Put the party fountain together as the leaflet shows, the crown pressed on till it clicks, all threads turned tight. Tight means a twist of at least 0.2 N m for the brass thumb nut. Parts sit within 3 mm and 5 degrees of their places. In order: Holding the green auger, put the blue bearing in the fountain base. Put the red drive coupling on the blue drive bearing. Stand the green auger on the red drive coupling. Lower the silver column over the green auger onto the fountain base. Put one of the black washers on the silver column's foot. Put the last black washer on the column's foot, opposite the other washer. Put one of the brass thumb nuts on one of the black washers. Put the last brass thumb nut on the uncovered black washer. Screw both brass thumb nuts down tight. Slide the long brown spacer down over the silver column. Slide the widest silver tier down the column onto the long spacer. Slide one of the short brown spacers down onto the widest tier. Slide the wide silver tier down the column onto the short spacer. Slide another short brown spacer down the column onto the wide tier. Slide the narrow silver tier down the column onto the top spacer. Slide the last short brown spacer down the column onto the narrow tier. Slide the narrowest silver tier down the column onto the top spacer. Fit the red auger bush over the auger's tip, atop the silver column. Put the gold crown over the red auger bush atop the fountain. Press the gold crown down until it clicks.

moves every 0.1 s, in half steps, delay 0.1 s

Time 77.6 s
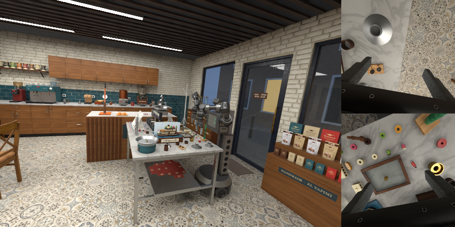C509 R595613768500600500524500403110e601510824 L590611647500600500523500403110e650532634

hold
R500496500 L500496500
R500484500e500484500 L500484500e500484500
R500468500e500468500 L500468500e500468500
R500454500e500456500 L500454502e500456500
R500446502e505452503 L502446502e501452504
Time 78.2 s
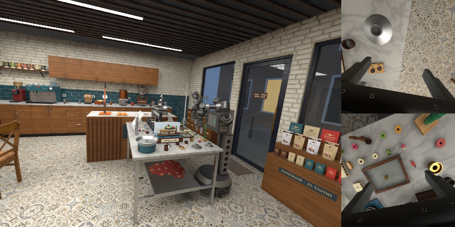C509 R595610768500600500524500403110e602507825 L590607647500600500523500403110e650528634

R500444502e505452505 L500444500e501450504
R500452502e502454502 L500452500e500454502
R500460500e498458498 L500458500e500458500
R500460498e498458498 L500460500e500458500
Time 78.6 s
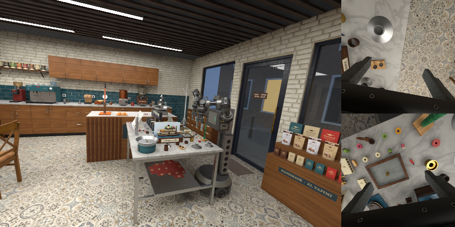C509 R595599769500600500524500403110e602498825 L590597647500600500523500403110e650519634

R500460500e498458498 L500460500e500458500
R502456500e500456500 L500456500e500456500
R502456502e500456500 L500454502e500456500
R500458502e500456500 L500456502e500458500
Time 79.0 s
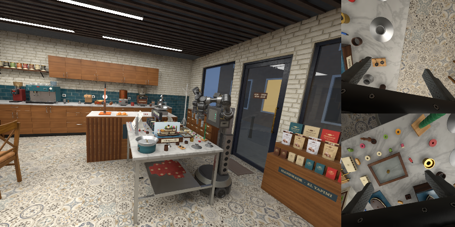C509 R595591768500600500524500403110e602489825 L590588647500600500523500403110e650510634

R500464500e495458497 L500464500e499460496
R500478500e493470493 L500480500e499472494
hold
L500500500
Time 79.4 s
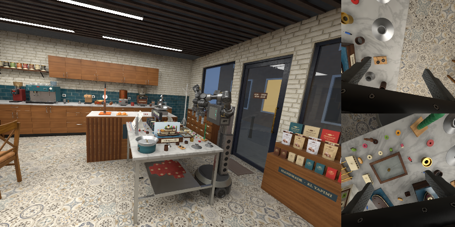C509 R595584768500600500524500403110e601481824 L590581647500600500523500403110e650502634

hold
L500496500
hold
R500500498500500500460
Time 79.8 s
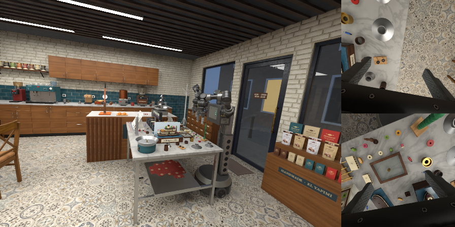C509 R595584768500600500524500403110e601481824 L590581647500600500523500403110e650502634

R498510492499504504460
R497524484496510509460
R496548468489518514460
R495568454479524516471
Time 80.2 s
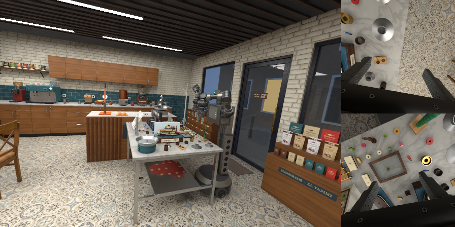C509 R594586767497600499521499402079e600481822 L590581647500600500523500403110e650502634

R495584444467528510500e448552461
R498588437457530500500e432572476
R505586442453530487500
R513580453453528477500
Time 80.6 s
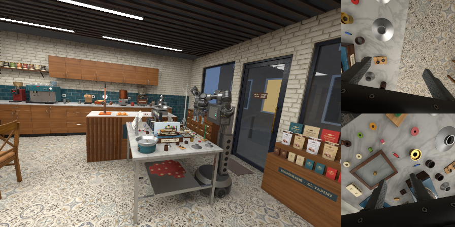C509 R594602756489597480503481402050e591491814 L590581647500600500523500403110e650502634

R525570469459524467500
R535560479463520458500
R542552488470518453500e440624577
R546550495478516447500e455620572
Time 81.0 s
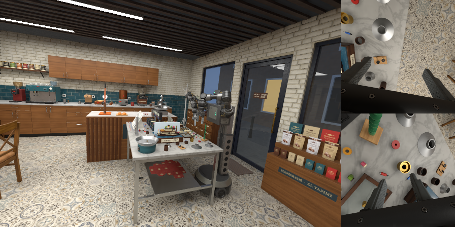C509 R598616748503589454479456413050e573515823 L590581647500600500523500403110e650502634

R549546501485512444500
R549542503491510443500
R550540505499508441500
R548538507505504442500
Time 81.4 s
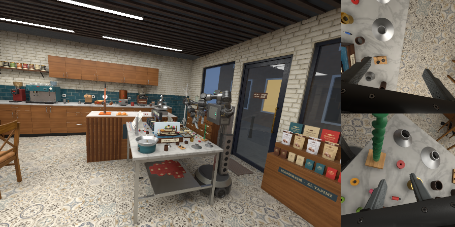C509 R608626748530577443454459421050e566538836 L590581647500600500523500403110e650502634

R544536508511502443500e494570503
R542534508516500446500e496562491
R534526506516498458500e495546483
R524516506513498471500e497530484
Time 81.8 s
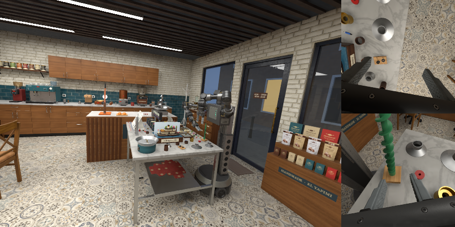C509 R617634749557563447441487421050e565554838 L590581647500600500523500403110e650502634

R513510504507498484500
hold
hold
hold
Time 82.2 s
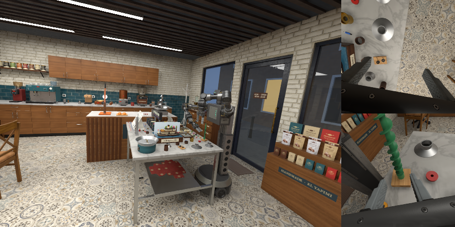C509 R620636750566557451441500419050e564558835 L590581647500600500523500403110e650502634

R513502491
R525506481
R537508470
R543508467
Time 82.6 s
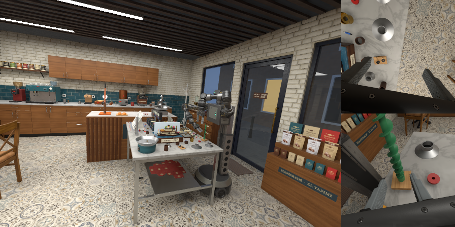C509 R623637748566557451441500419050e564559833 L590581647500600500523500403110e650502634

R543508469
R537506472
R530504478
R525502483
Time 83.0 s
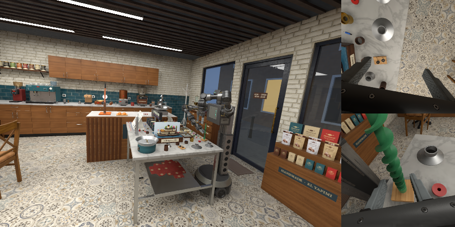C509 R631638741566558451441500419050e564563825 L590581647500600500523500403110e650502634

R515500491
hold
R500500500
R500500500500500500471
hold
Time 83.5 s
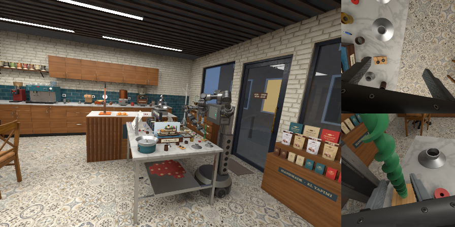C509 R634639740566558451441499419050e565565822 L590581647500600500523500403110e650502634

R500500500
hold
hold
hold
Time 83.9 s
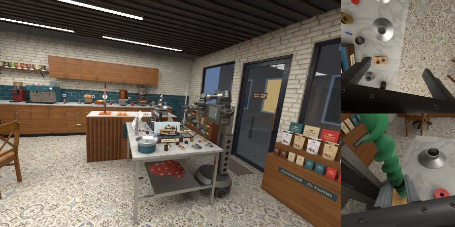C509 R634639740566558451441500419025e565565822 L590581647500600500523500403110e650502634

hold
R500500500500500500495
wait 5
L502498498
L503494495500502502500
L504488491499502504500
L506484487499504506500
L509480482499504506500
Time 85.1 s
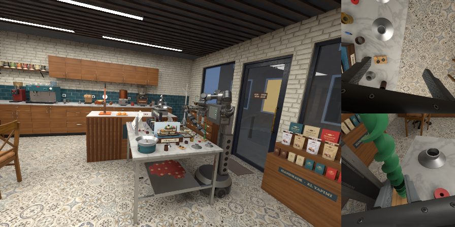C509 R634639740566557451441500419025e565565822 L590580646498600500522501402110e652501633

L510476478499506506500e533488494
L513474475500506508500e540486494
L515470473500508510500e547486491
L519466470498508513500e553490488
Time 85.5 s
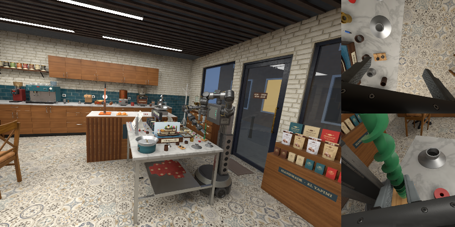C509 R634639740566557451441500419025e565565822 L593575641492600500518501402110e661499631

L520464468498510513500e556492485
L524464467499512515500e560494486
L526464464499514516500e566496485
L528464466499514516500e570502484
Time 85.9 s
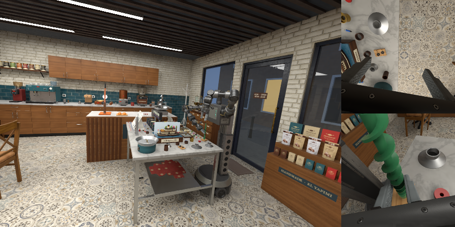C509 R634639740566558451441500419025e565565822 L596568635484599500511502401110e670498629

L530464468499516518500e572506484
L531466470498516519500e576512483
L531468472498518521500e576518483
L532470475498520521500e578524483
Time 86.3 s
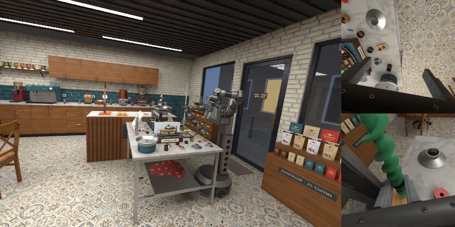C509 R634639740566558451441500419025e565565822 L602561628471596502500502400110e685499625

L532474477498524523500e578532481
L529476480497524525500e574538482
L526480485495526527500e572548480
L522486488493526528500e566554481
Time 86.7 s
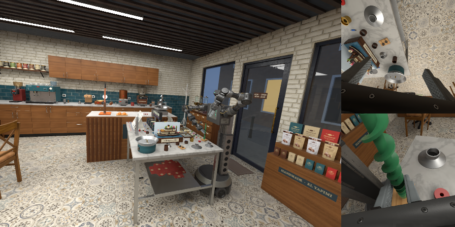C509 R634639740566558451441500419025e565565822 L609556624456590506484499401110e700505622

L516492489493528526500e555558481
L510500490491528526500e547564481
L504508489487528527500e539570478
L496516491485526527500e530576478
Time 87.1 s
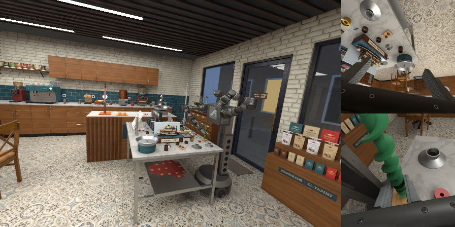C509 R634639740566558451441500419025e565565822 L612554621441580512466489407110e712517618

L488524490483526528500e518580478
L478530494480526524500e506578478
L467532500476526525500e496574480
L457532510474528523500e482574479
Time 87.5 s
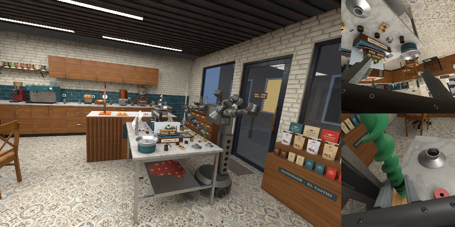C509 R634639740566558451441500419025e565565822 L610558619430569515453470417110e717533613

L449530520472528524500e472568481
L443524529470528522500e460560481
L437516541468530523500e450554483
L432508550466532523500e442546487
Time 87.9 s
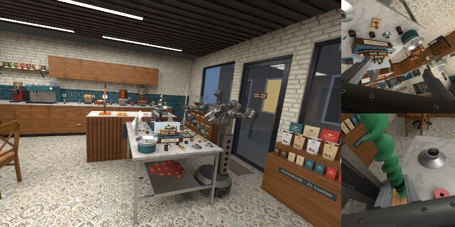C509 R634639740566558451441500419025e565565822 L600564623422560517445447436110e711547609

Re498500500 L429500556464532523500e437534490
Re500500498 L429490565460532524500e433520493
Re500500498 L432482570456532525500e430508495
Re500500498 L437478573456532523500e428498498
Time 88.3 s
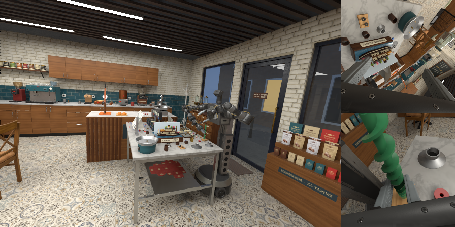C509 R634639739566558451441500419025e565565822 L586564634417552522444424466110e698555607

L441474575454530523500e429490502
Re500498498 L445466576452528524500e429478504
L450464577452528524500e432470507
L456462576449526522500e433458511
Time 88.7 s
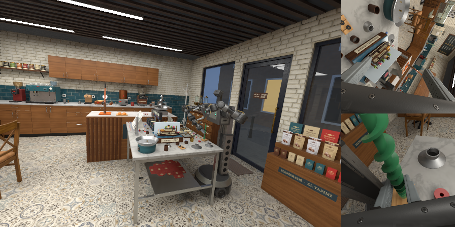C509 R634639739566558451441500419025e565564822 L573559649414545524455411505110e683553607

L463460570447524522500e440452514
L470460565447522522500e450446516
L475460560449520520500e456444517
L478460555449518520500e461440520
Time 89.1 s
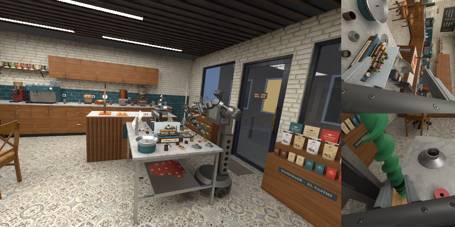C509 R634639740566557451441500419025e565564822 L565551664411540523473415544110e671544609

L483462550449516520500e468438523
L486464543450514518500e474436523
L489462539452512517500e480436524
L492464532454510517500e485438525
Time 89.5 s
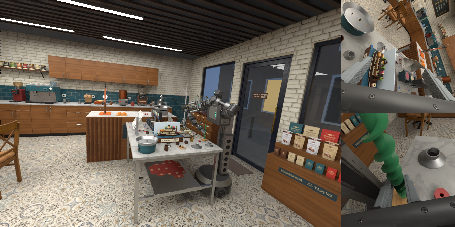C509 R634639740566557451441500419025e565564822 L561544674409536520491434575110e664531613

L497468525456508517500e493442526
L498470521458506514500e495444525
L499470516462504514500e497448525
L500472512464502513500e500452522
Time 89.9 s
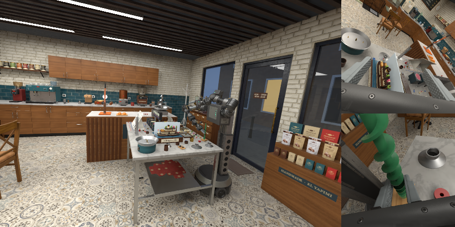C509 R634639740566558451441500419025e565564822 L560537680406531515502460592110e662519618

L502474510467502510500e504458522
L502478508471502510500e504462520
L501480504475500509500e505466517
L502482502479500506500e505470515
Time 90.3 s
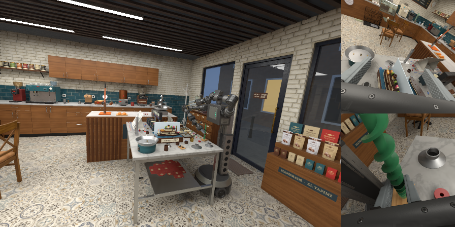C509 R634639740566558451441500419025e565564822 L560531682404526510506483598110e662510623

L502484502483500505500e507478513
L502486502485500505500e506482511
L502492502491500504500e504486509
L500494500494500501500
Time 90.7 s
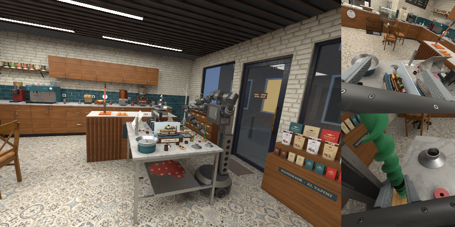C509 R634639740566557451441500419025e565564822 L561528682403523507506497600110e663505626

L500498500
hold
hold
R500486500
R500472500
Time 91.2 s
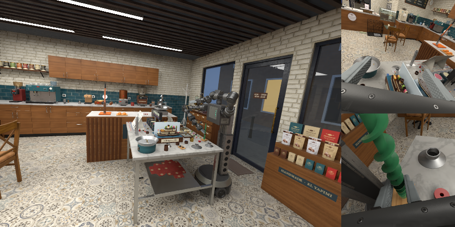C509 R634639740566558451441500419025e565564822 L561528682403522506506500600110e664503626

R500458500
R500452500
R489448498
R475446495
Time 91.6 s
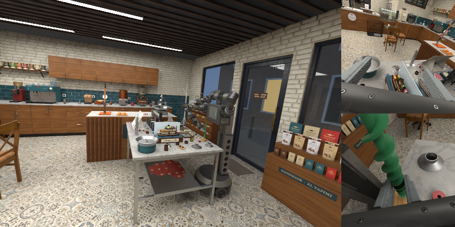C509 R634631739566558451441499420025e564559823 L561528682403522506506500600110e663503626

R451440489
R436436484e503440516
R431438483e505444513
R438444484e506452509
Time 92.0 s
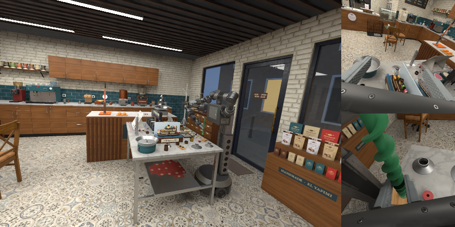C509 R625619738566558451441500419025e564548826 L561528682403522506506500600110e664503626

R453458489
R470472494
R487488496
R496496499
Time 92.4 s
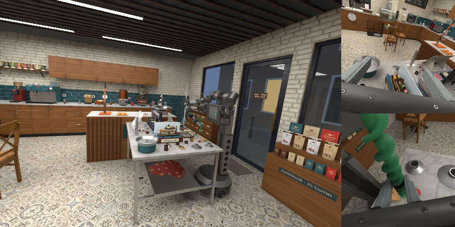C509 R615610735566558451441500419025e565541828 L561528682403522506506500600110e664504626

hold
hold
B500500501
B499500505
B498500510
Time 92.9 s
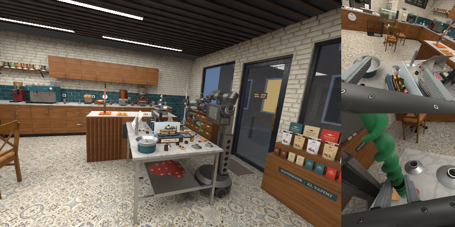C509 R614610735566558451441500419025e565541828 L561528682403522506506500600110e664504626

B497500516
B496500521
B494500527
B493500532
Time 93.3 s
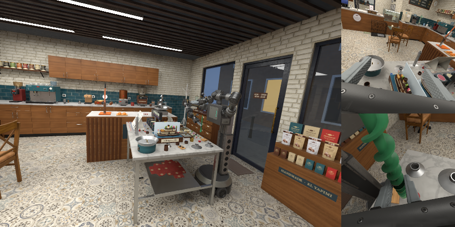C509 R617610731568557455445500417025e564541823 L567528676403522501501500600110e671504626

R502498500 L504498499 B492500537
B492500541
B491500546
R502500500 B490499551
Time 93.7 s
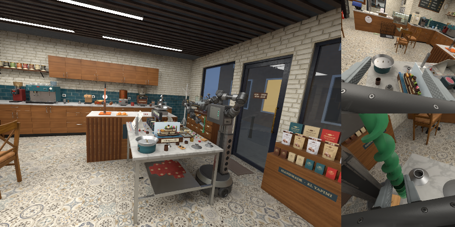C509 R625610724573558463454500411025e562541810 L581528664403522490490500599110e689504625

B488499556
L504500499 B488499560
B487499562
B486499567
